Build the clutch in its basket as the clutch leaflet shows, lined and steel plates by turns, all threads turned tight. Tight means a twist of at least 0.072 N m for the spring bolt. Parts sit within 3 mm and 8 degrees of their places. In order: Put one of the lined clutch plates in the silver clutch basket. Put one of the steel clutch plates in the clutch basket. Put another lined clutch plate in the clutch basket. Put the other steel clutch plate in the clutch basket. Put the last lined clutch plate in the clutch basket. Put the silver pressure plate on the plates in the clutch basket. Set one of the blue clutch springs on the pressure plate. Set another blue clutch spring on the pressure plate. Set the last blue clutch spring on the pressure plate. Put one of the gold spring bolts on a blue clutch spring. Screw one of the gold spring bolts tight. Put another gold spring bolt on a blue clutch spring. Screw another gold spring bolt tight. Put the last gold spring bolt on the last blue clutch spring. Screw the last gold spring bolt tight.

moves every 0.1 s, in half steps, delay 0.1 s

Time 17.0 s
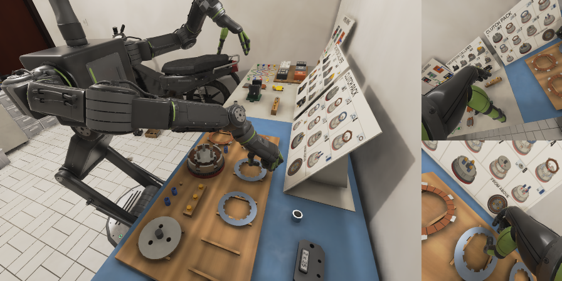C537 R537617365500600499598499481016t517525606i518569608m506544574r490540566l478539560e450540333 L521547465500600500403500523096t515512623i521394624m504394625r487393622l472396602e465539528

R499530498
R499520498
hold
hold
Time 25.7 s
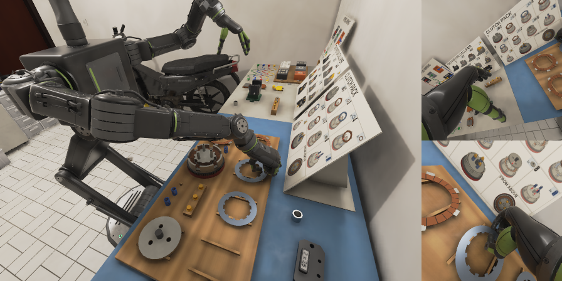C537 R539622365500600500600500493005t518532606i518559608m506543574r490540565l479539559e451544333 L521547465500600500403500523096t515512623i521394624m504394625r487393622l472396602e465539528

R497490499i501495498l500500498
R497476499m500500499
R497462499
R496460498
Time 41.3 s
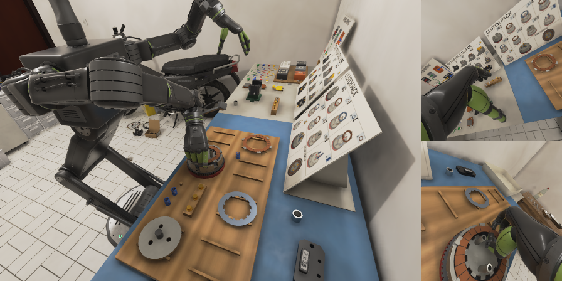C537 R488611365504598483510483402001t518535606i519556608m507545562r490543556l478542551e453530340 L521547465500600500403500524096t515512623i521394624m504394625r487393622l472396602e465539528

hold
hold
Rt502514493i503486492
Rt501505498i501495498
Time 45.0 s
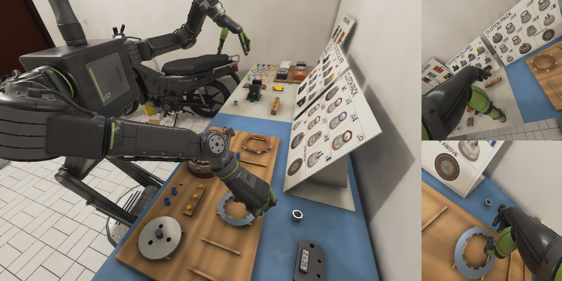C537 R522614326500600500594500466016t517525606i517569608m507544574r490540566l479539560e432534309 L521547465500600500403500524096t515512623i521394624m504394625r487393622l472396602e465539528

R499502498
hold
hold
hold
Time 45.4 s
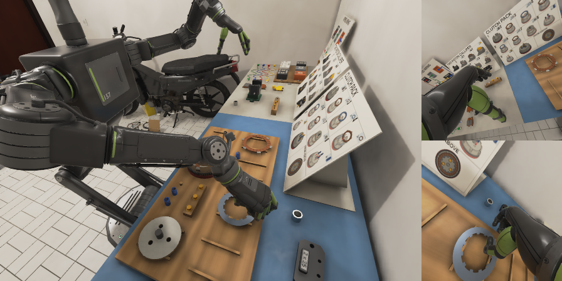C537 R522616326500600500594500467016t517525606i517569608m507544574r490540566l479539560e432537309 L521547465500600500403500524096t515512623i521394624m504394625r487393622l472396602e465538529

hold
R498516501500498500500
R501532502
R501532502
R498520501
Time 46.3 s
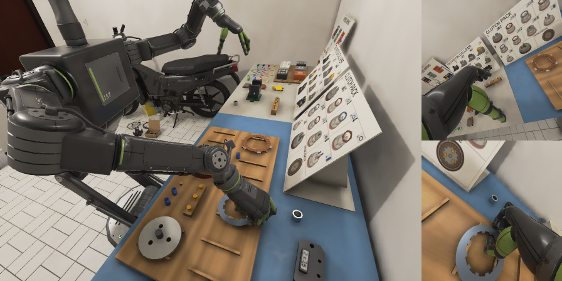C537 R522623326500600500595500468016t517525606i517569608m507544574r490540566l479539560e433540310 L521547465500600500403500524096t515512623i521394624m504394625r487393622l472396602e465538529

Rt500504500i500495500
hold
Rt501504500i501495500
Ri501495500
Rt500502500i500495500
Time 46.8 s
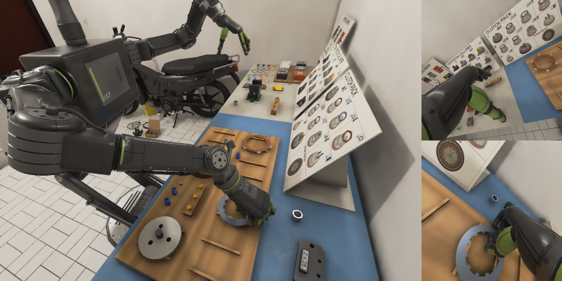C537 R522623326500600500595500468010t517529606i518564608m507544574r490540566l479539560e433540310 L521547465500600500403500523096t515512623i521394624m504394625r487393622l472396602e465538529

Rt500502500i500495500
Rt500499500i500499499
Rt501506497i502493496m500500498r500501499l500501498
Rt502514494i503487492m500500497r500500497l500500497
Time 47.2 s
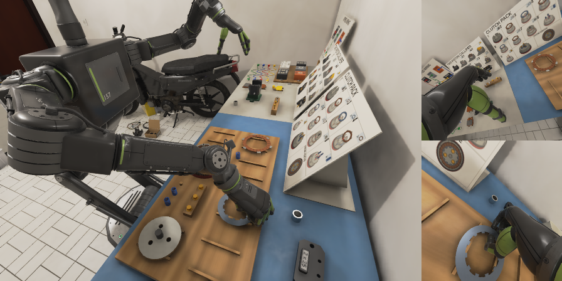C537 R522623326500600500595500468007t518530606i518560608m507544574r490540566l479539560e433540310 L521547465500600500403500523096t515512623i521394624m504394625r487393622l472396602e465538529

Rt502519491i503483490m500500497l501500497
Rt501514493i502487492m500500497r500500497l501500497
R497498499t501513494i501487493m500500497r500500497
R497492499t501509496i501490495m500500497r500500497l500500498
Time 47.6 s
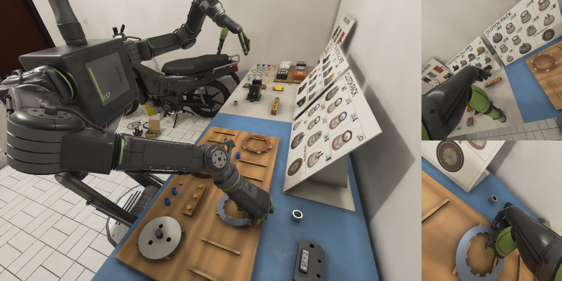C537 R522622326500600500595500467003t518533605i519559607m507544571r490540563l479539556e433540310 L521547465500600500403500523096t515512623i521394624m504394625r487393622l472396602e465538529

R497478499t501506497i501492497m500500497r500501498l500501498
R499462498t501503498i501495498l500501499
R500458500t501502498i501497498m500500501r500501501l500501501
R497466502
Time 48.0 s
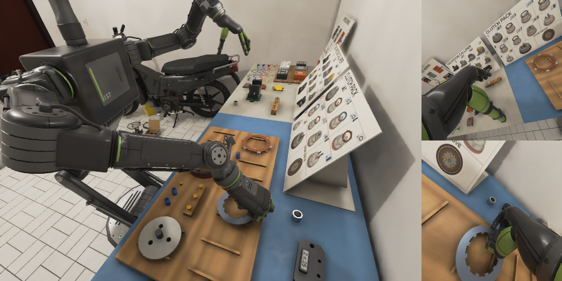C537 R522619326500600500595500467003t517533606i518558608m507544567r490541560l479540554e432538309 L521547465500600500403500524096t515512623i521394624m504394625r487393622l472396602e465539528

R498478501
Rm500500502r500500501l500499501
hold
R497498499
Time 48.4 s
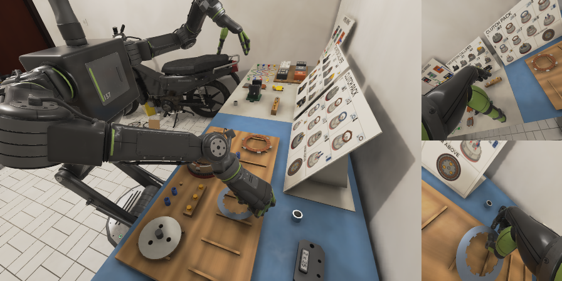C537 R522614326500600500595500468003t518533606i519559607m507544569r490541561l479540555e432536309 L521547465500600500403500523096t515512623i521394624m504394625r487393622l472396602e465538529

R496496501
R493482504500504500500
R488468511502508499500
R480460523501516497500
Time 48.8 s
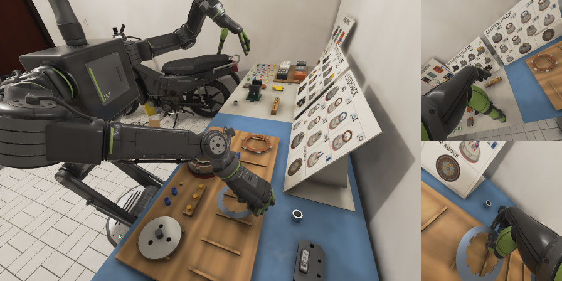C537 R522612327500600500594500466003t518533606i519559607m507544570r490541562l478540556e431535309 L521547465500600500403500524096t515512623i521394624m504394625r487393622l472396602e465539529

R471458532499526498500
R466456540499532498500
R464456543499534498500
R462458545499534498500e512468518
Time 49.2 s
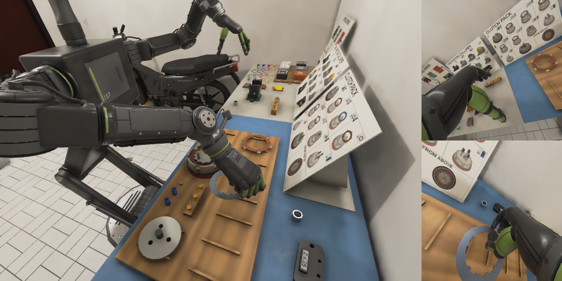C537 R516603333502600499585498448003t518533606i519559607m507544570r490541562l478540556e430530309 L521547465500600500403500523096t515512623i521394624m504394625r487393622l472396602e465538529

R461462543499534498500e515468522
R461476543499534498500
R462488545499534498500
R462496545497534499500
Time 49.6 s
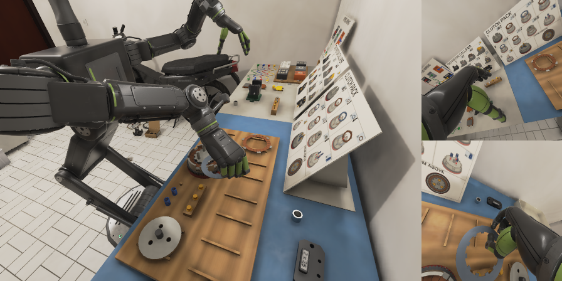C537 R508597342504600497570495428003t518533606i519559607m507544570r490541562l478540556e433524312 L521547465500600500403500523096t515512623i521394624m504394625r487393622l472396602e465539528

R461498543497536499500
R461498543497536499500
R461498543497534499500
R461500543498534501500
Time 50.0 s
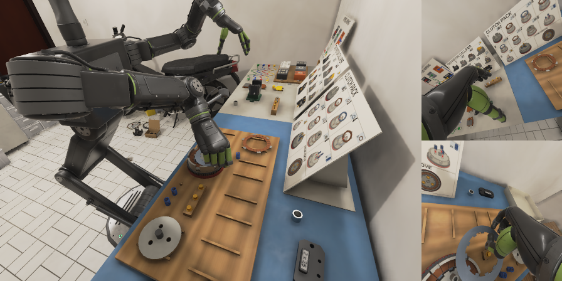C537 R500597352504600494548492413003t518533606i519559607m507544570r490541562l478540556e439523320 L521547465500600500403500523096t515512623i521394624m504394625r487393622l472396602e465539528

R461500543498534501500
R463498542497534499500
R465500541497534499500e527494547
R469504536500530500500e522484548
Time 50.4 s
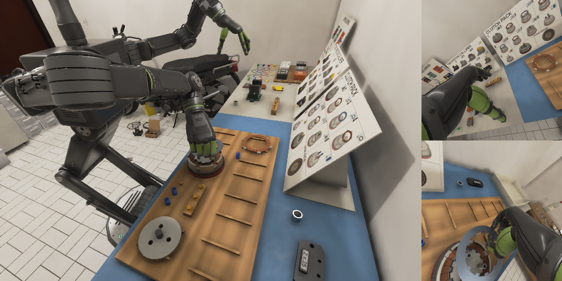C537 R492597361503600491525490404003t518533606i519559607m507544570r490541562l478540556e445524328 L521547465500600500403500524096t515512623i521394624m504394625r487393622l472396602e465539528

R475508527500522500500e517482544
R484516516500514500500e512488533
R492518506t501502498i500497499r500500501l501500501e509498520
R496512501501502502500e504504507
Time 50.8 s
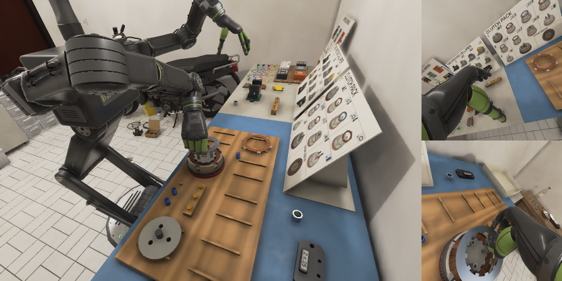C537 R488600366502599490510489401003t518533606i519559607m507544570r490541562l478540556e449521337 L521547465500600500403500523096t515512623i521394624m504394625r487393622l472396602e465539528

Re502502503
hold
hold
R499502498500496500500
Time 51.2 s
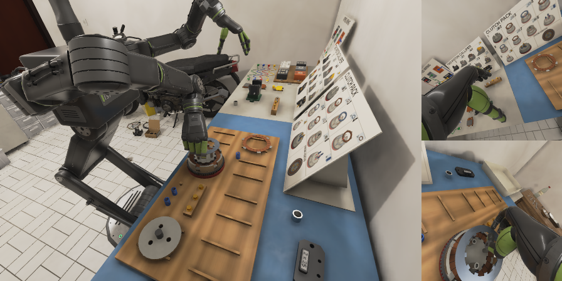C537 R488601366501599490510490401003t518533606i518559608m507544570r491541563l479540557e450521338 L521547465500600500403500524096t515512623i521394624m504394625r487393622l472396602e465539528

R500508500499494503500
R499518498499494503500
R499526498
R497526499
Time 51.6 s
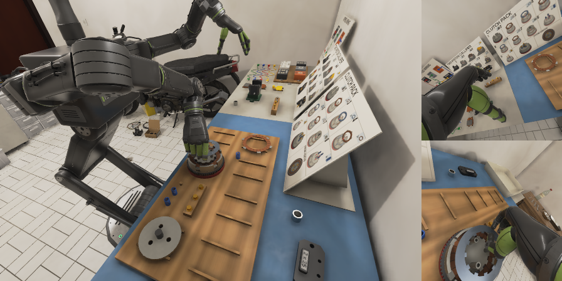C537 R488604366500599489513489401003t518533606i518559608m507544570r491541563l479540557e450522338 L521547465500600500403500523096t515512623i521394624m504394625r487393622l472396602e465539528

R497522499
R499518498
R499516498
R496512498
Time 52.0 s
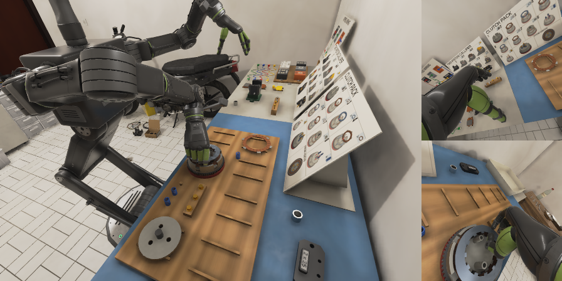C537 R488609366500599489513489401003t518533606i518559608m507544570r491541563l479540557e451525339 L521547465500600500403500523096t515512623i521394624m504394625r487393622l472396602e465539528

R496508498
R499506498
R499504498
hold
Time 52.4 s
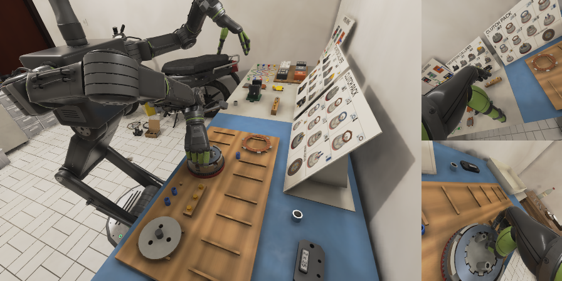C537 R488611366500599489513489401003t518533606i518559608m507544570r491541563l479540557e452527339 L521547465500600500403500524096t515512623i521394624m504394625r487393622l472396602e465539528

hold
hold
Rt500501499i500498500
Rt501500500i500499500
Rt500498500i500502500
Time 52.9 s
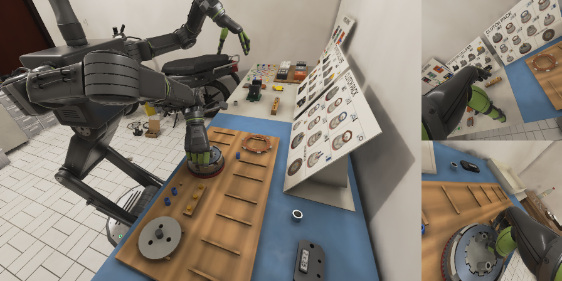C537 R488612366500599489513489401003t518533606i518559608m507544570r491541563l479540557e452527339 L521547465500600500403500523096t515512623i521394624m504394625r487393622l472396602e465539528

Rt500495501i499505499
Rt499492500i499510500m500500501r500500501l500500501
Rt499492500i499508500m500500502r500500502l500500502
Rt499497499m500500503
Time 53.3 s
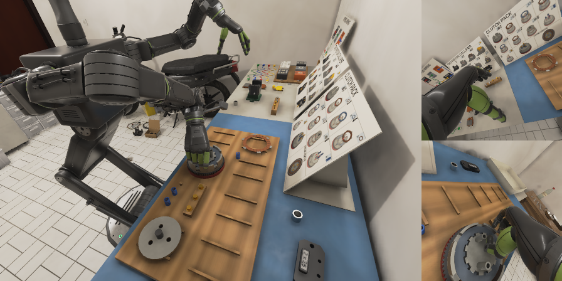C537 R488611366500599489513490401014t517526607i517566608m507544571r491541563l479539557e452527339 L521547465500600500403500523096t515512623i521394624m504394625r487393622l472396602e465539528

Ri500501500r500500502
R497496499t500501500l500500501
R497488499m499500501
R497478499
R499470498
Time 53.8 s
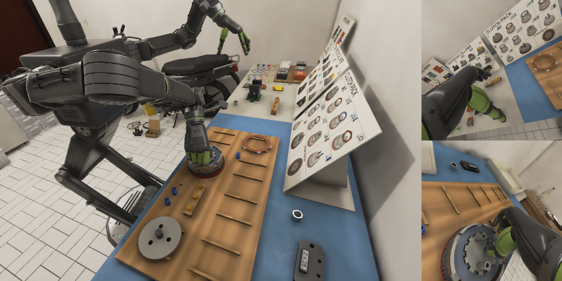C537 R488611366500599489513490401016t517525606i517569608m507544574r491541566l479539559e452527339 L521547465500600500403500523096t515512623i521394624m504394625r487393622l472396602e465539528

R499474498
R497486499
hold
hold
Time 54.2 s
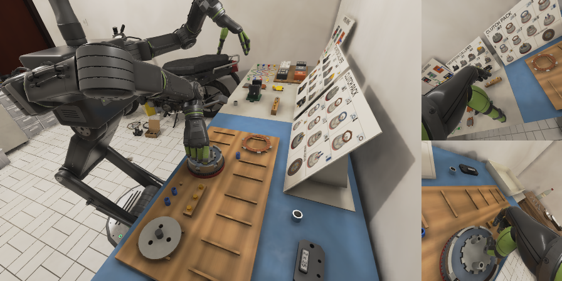C537 R488606366500599489513490401016t517525606i517569608m506543574r491541566l479539559e451524339 L521547465500600500403500524096t515512623i521394624m504394625r487393622l472396602e465539528

R499480498
R504462502500496500500t500503499i500497499m500500499
R527460515502484499500t500501500i500499500m501500500
R553470529503468501500t500504499i500496499m500500499r499500499l500500499
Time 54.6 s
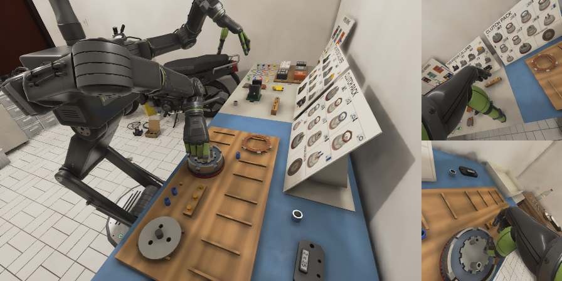C537 R488602366500599489515490402015t517526606i517568607m506543574r491541566l479539559e450522338 L521547465500600500403500523096t515512623i521394624m504394625r487393622l472396602e465539528

R574482539503456501500t500499500i500500501m500500501r499499500l500499500
R585494544503450501500t500503499i500497499m500500499r500500499l500500499
R587506547504448499500t500499501i500501501m500500501r500500501l500500501
R587514547504448499500
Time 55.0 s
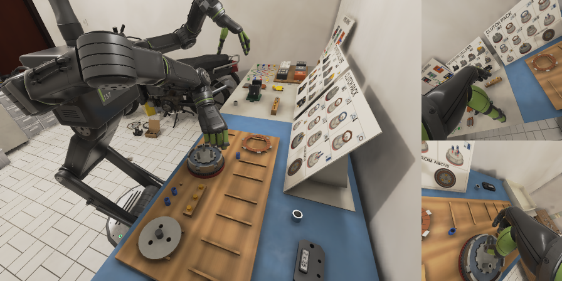C537 R503599375502600492542492410012t517527606i517566607m506543573r490540565l479539559e452521343 L521547465500600500403500523096t515512623i521394624m504394625r487393622l472396602e465539528

R588522545504448499500
R585528544504448502500
R585530544504448502500
R586530546503448501500
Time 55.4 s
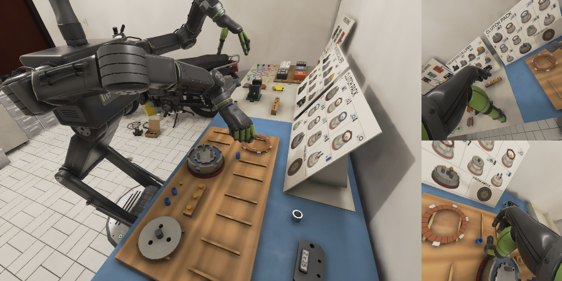C537 R523603385502600496573496432013t517527607i517567608m506543574r490541566l478539560e455527350 L521547465500600500403500523096t515512623i521394624m504394625r487393622l472396602e465539528

R587530547503448501500
R583530545503450501500e514584546
R569530535503458501500e508592548
R552534523503470501500e500580553
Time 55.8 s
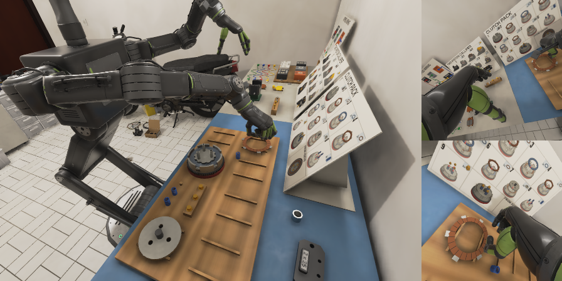C537 R542610396500600498593499464013t517527607i517567608m506543574r490541566l478539560e459540359 L521547465500600500403500523096t515512623i521394624m504394625r487393622l472396602e465539528

R531530513502482499500e499556549
R511526505501490497500
R501514502
R499504498
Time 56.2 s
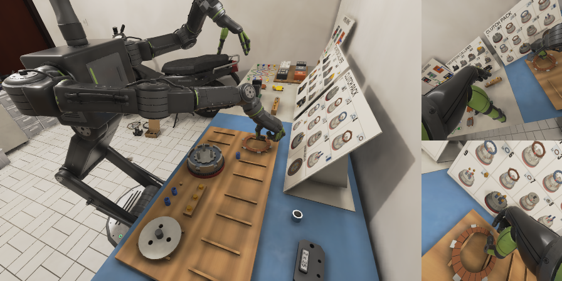C537 R549616400500600500598500480013t517527607i517567608m506543574r490541566l478539560e459552368 L521547465500600500403500524096t515512623i521394624m504394625r487393622l472396602e465539528

hold
hold
R497514499500504500500
R499530498500506500500e494532531
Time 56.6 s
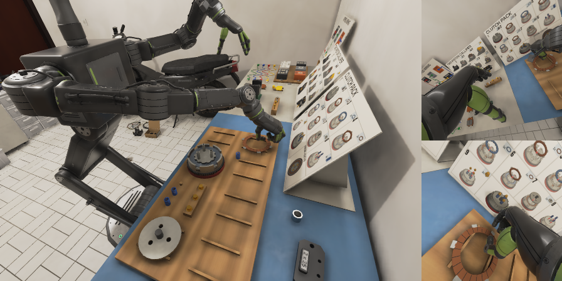C537 R550617400500600500598500480013t517527607i517567608m506543574r490541566l478539560e459553368 L521547465500600500403500523096t515512623i521394624m504394625r487393622l472396602e465539528

R499530498
R498520497
hold
R496500498
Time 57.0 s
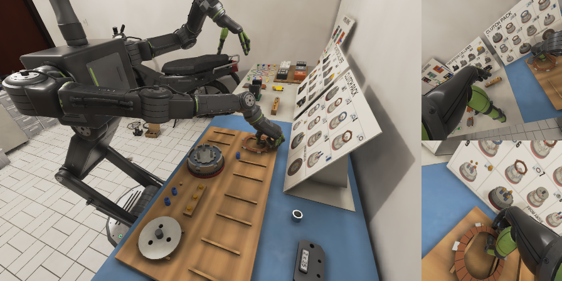C537 R550623400500600500597500477013t517527607i517567608m506543574r490541566l478539560e458558372 L521547465500600500403500523096t515512623i521394624m504394625r487393622l472396602e465539528

hold
hold
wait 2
R494496499
hold
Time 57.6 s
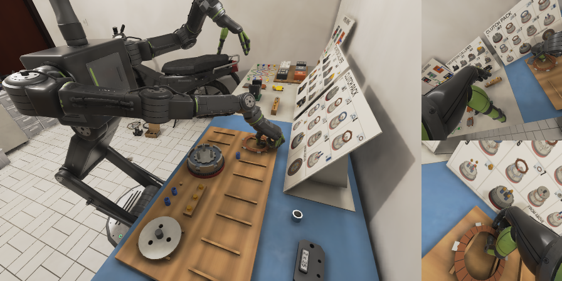C537 R550623400500600500597500477013t517527607i517567608m506543574r490541566l478539560e458558373 L521547465500600500403500524096t515512623i521394624m504394625r487393622l472396602e465539528

hold
hold
Rt500505500i500495500
hold
Ri501494500
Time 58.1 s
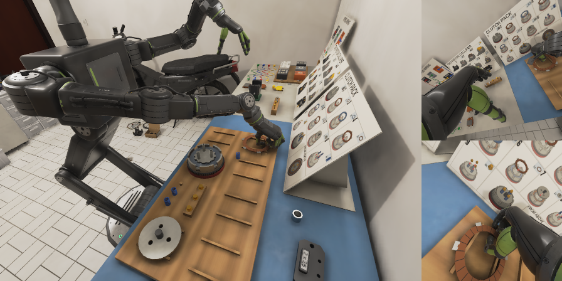C537 R550623400500600500597500477012t517528607i517566608m506543574r490541566l478539560e458558372 L521547465500600500403500524096t515512623i521394624m504394625r487393622l472396602e465539528

Ri501494500
Rt501501500i501494500
Rt500502500i500494500
Rt500501499i500496498
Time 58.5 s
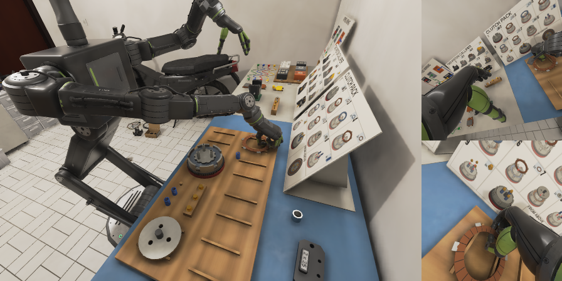C537 R550623400500600500597500477004t517532607i518559609m506543574r490541566l478539560e458558372 L521547465500600500403500524096t515512623i521394624m504394625r487393622l472396602e465539528

Rt501509494i502490493m500500498r500500497l501500498
Rt502517490i503485489m500500497
Rt503518490i504484489m500500497r500500497l501500497
R494494499t502518491i503482489m500500497r500500497l501500497
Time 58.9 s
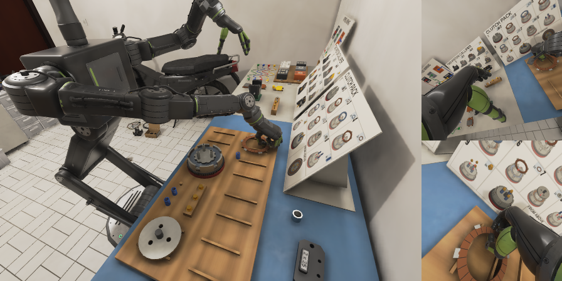C537 R550623400500600500597500477001t518534605i519556607m506543572r490541564l479539558e458558372 L521547465500600500403500523096t515512623i521394624m504394625r487393622l472396602e465539528

R494490499i503482489m500500497r500500497
R496480498m500500497r500500497l500500498
R496468498t503518489m500500497r500500497l500500498
R496460498
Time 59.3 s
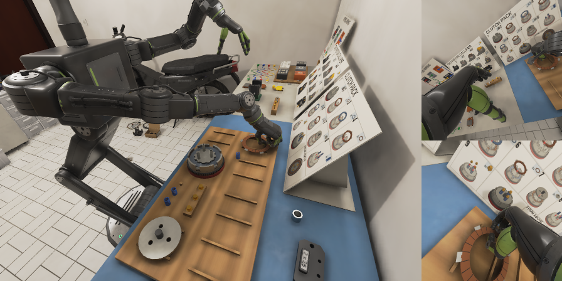C537 R550622400500600500597500477000t517534606i519556607m506543568r490540561l479539555e458557371 L521547465500600500403500524096t515512623i521394624m504394625r487393622l472396602e465539528

R496462498m500500497r500501497l500501498
R494472499
hold
Rm500501498r500501499l500501499
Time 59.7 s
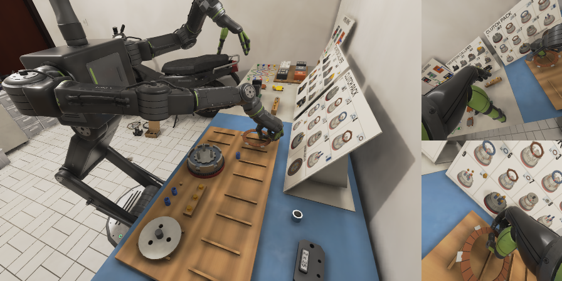C537 R550615400500600500597499477000t517535605i519556608m506543565r490541557l478540553e459553368 L521547465500600500403500524096t515512623i521394624m504394625r487393622l472396602e465539528

hold
hold
R489482495500506500500t503517490m500501499r499501499l500501499
R482470491500510500500
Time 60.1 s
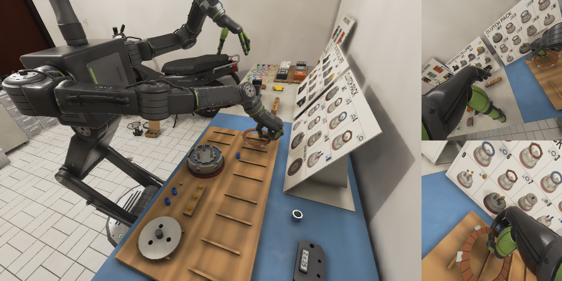C537 R550614400500600500597500477001t517535605i519556608m506544563r490542557l478541552e459553368 L521547465500600500403500523096t515512623i521394624m504394625r487393622l472396602e465539528

R470466484501518497500e499488460
R458472477501526497500e498496453
R452474475501532497500e494494456
R446474474499536498500
